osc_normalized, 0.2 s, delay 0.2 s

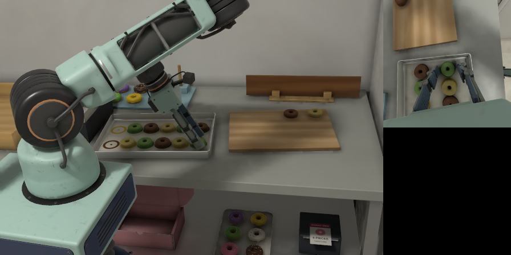R 483 -118 30, 14 -44 -89, -95 -30 0, 52. Camera -559 -437 664, 83 27 -49, 26 -96 -8

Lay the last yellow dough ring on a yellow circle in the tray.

[0.004, -0.007, 0.082, 0.000, 0.000, 0.000, 0.24]
